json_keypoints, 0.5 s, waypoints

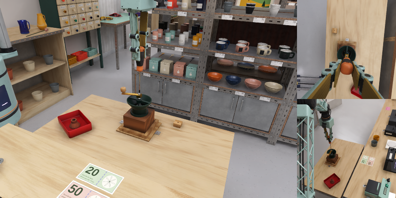R 772 260 1167, 0 0 -100, -6 -100 0, 31. Base. Camera 1168 -457 1417, -38 78 -49, 89 45 2
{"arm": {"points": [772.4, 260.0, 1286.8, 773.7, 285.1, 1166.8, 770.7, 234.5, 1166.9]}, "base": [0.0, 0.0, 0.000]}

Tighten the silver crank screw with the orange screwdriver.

{"arm": {"points": [771.4, 257.4, 1286.8, 757.1, 272.5, 1166.8, 785.5, 241.7, 1166.8]}, "base": [0.1, 0.1, 0.000]}
